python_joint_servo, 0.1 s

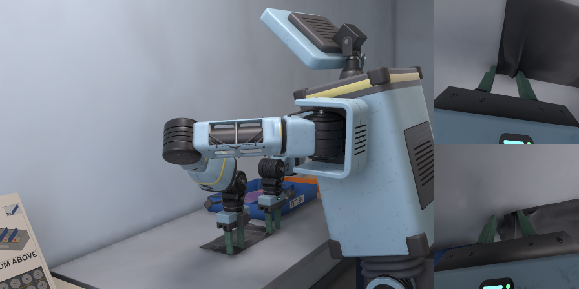R joints 85 24 -99 111 -111 81 -90, 349 -60 18, 0 0 -100, 0 100 0, 44. L joints 106 36 -124 119 -105 60 85, 354 162 20, 0 -1 -100, -2 -100 1, 44. Torso joints 496. Base. Camera -451 1272 534, 60 -78 -14, -79 -60 -5
right.servo_j([1.484, 0.421, -1.735, 1.940, -1.943, 1.412, -1.572])
right.gripper.move(0.044)
left.servo_j([1.847, 0.625, -2.171, 2.075, -1.828, 1.043, 1.481])
left.gripper.move(0.044)
torso.move(0.496)
base.move(0.000, 0.000, 0.000)

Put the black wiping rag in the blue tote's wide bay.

right.servo_j([1.507, 0.421, -1.737, 1.951, -1.919, 1.417, -1.565])
left.servo_j([1.861, 0.631, -2.163, 2.086, -1.810, 1.053, 1.476])
